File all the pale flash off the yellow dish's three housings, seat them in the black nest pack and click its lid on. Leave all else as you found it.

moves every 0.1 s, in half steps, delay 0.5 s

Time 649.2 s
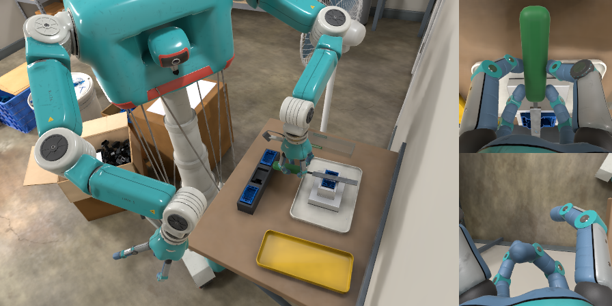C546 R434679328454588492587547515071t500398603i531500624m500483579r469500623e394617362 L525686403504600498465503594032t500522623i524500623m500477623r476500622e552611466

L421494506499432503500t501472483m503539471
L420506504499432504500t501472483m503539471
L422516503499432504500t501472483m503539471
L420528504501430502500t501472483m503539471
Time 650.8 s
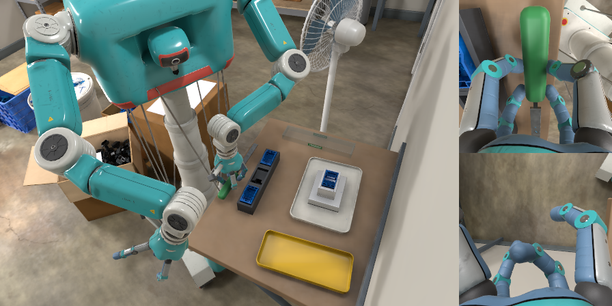C546 R434679329454588492587547515071t500398603i531500624m500483579r469500623e394617362 L475702404500600500404500473032t500522623i524500623m500477623r476500622e523636456

Lt501472483m504539471
L501498502t501476487i465500477m502535477r531500482
Lt500489496i483500493m502517493r514500495
Lt500501500i501500500m500499500r499500500
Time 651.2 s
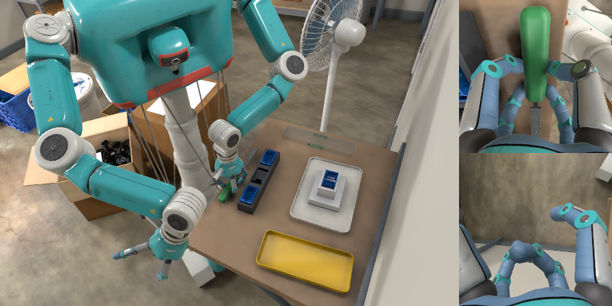C546 R434679329454588492587547515071t500398603i531500624m500483579r469500623e394617362 L475704404500600500404500473032t500522623i524500623m500477623r476500622e522637456

Lt500502500i502500500m500498500r498500500
Lt500503500i502500500m500497500r497500500
Lt500503500i503500500m500497500r497500500
Lt500510500i510500500m500490500r489500500
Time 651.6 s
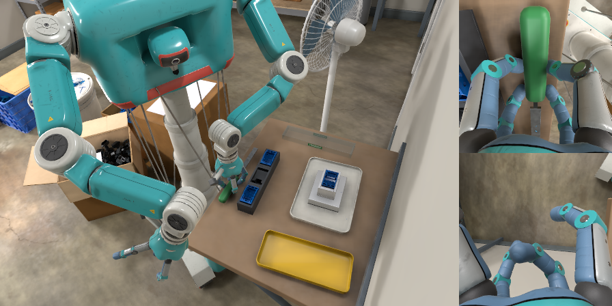C546 R434679329454588492587547515071t500398603i531500624m500483579r469500623e394617362 L475704404500600500404499472033t500523623i524500623m500477623r476500622e522637456

Lt500515499i515500499m500486500r485500500
Lt500511500i510500500m500490500r490500500
Lt500504500r496500500
hold
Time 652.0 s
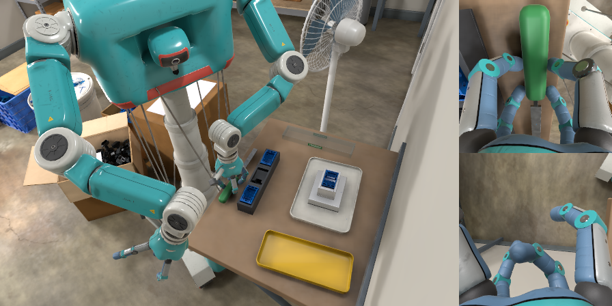C546 R434679329454588492587547515071t500398603i531500624m500483579r469500623e394617362 L475704404500600500404500472040t500527623i527500623m500473623r473500623e522637456

hold
R505492502 L499478503
R507488502500502500500 L501454502i499500500
R507488502 L508430497
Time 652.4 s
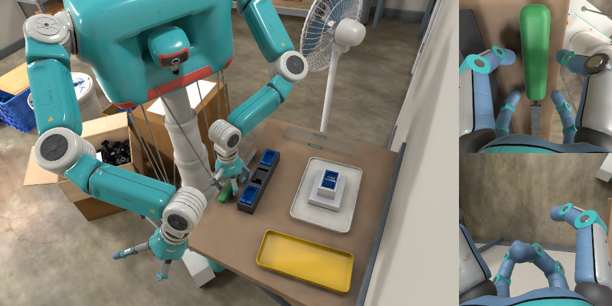C546 R434679329454588492587547515071t500398603i531500624m500483579r469500623e394617362 L475704404500600500404500472064t500539623i539500623m500462623r461500623e522637456

L519416493
L539408486500498500500
L560408478500496500500e542458497
L576414470500496500500e543458501
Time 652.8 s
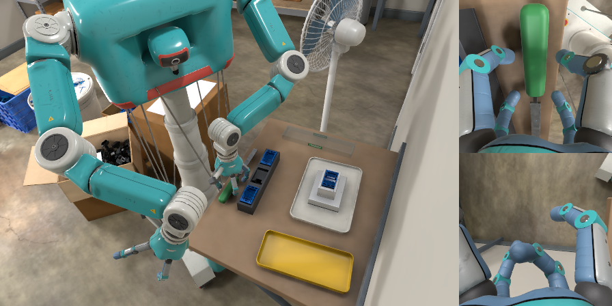C546 R435678329454588492587547514071t500398603i531500624m500483579r469500623e394617362 L475701404500600500404500472064t500539623i539500623m500461623r461500623e523637456

L588424466500496500500
L598448460498494501500
L602474458498494501500
L598506460498494501500
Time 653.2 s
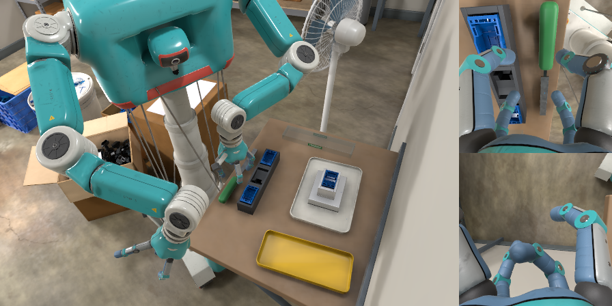C546 R435678329453588493587547514071t500398603i531500624m500483579r469500623e395616362 L481684401500600500404499471064t500539623i539500623m500461623r461500623e529629454

L585528465
L563532475500496500500
L539524486
L517512494
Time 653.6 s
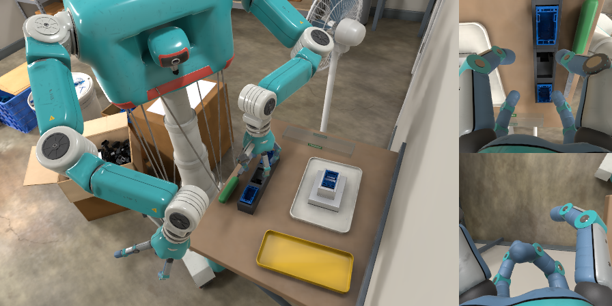C546 R435678329453588493587547514071t500398603i531500624m500483579r469500623e395616362 L501671393499600499405498468064t500539623i539500623m500461623r461500623e538620455

hold
hold
hold
B500500502
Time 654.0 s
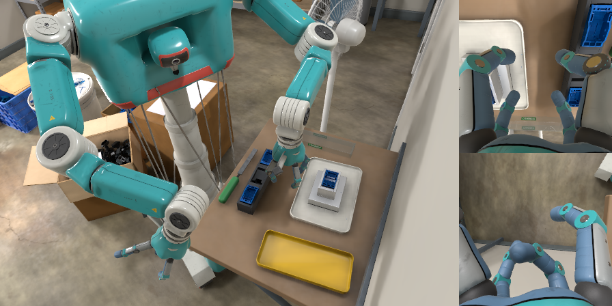C546 R435678329453588493587547514071t500398603i531500624m500483579r469500623e395616362 L518677386498600499406498465064t500539623i539500623m500461623r461500623e541618456

B500500508
B499500519
B499500529
R499496504 L499496504 B499501538
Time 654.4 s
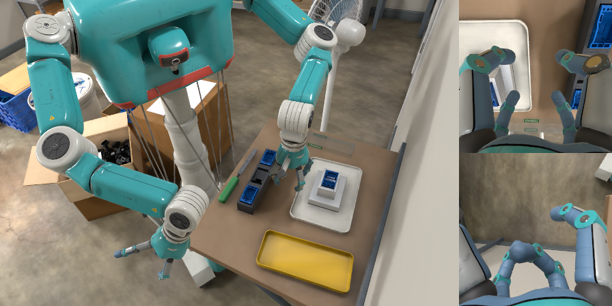C546 R435678329453588493587547514071t500398603i531500624m500483579r469500623e395616362 L518677386498600498406498465064t500539623i539500623m500461623r461500623e540618455

B498503545
R503498501 L503498501 B497504553
B498506561
R503498501500498500500 B498508568
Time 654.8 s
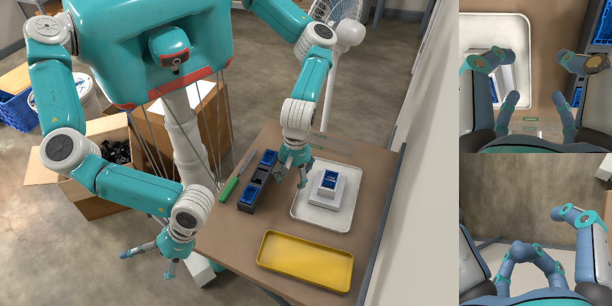C546 R441678329454588491586547518071t500398603i531500624m500483579r469500623e400616360 L522677390498600498408498460064t500539623i539500623m500461623r461500623e541618461

L501498502500498500500 B497510571
B496512576
B496515579
B495518578
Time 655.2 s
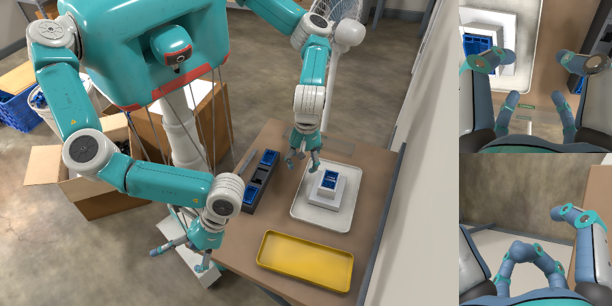C546 R461677333456588484583547531071t500398603i531500624m500483579r469500623e416616357 L532677406499600498415498447064t500539623i539500623m500461623r461500623e540618478

B495521577
L500498500 B495524580
R501496502 B495527577
B495531572
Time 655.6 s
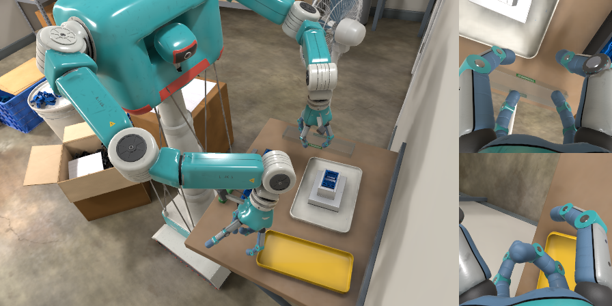C546 R491677343461588474573547549071t500398603i531500624m500483579r469500623e441616357 L543677430499600498430498429064t500539623i539500623m500461623r461500623e534618502

B496533576
R498498501 B498536574
B499538566
B501540561
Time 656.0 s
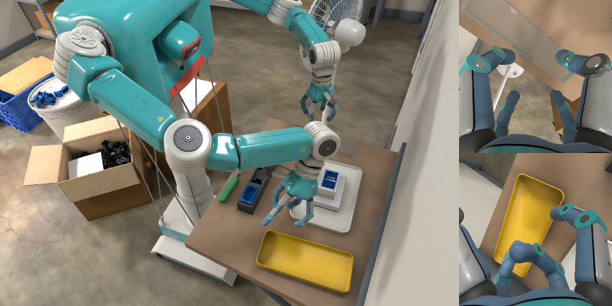C546 R517677360468588466560547564071t500398603i531500624m500483579r469500623e465616362 L548677456500600498448498415064t500539623i539500623m500461623r461500623e524618524

B503542555
B505545537
L502500499 B505547512
R497498492 L499496492500502500500 B504548503
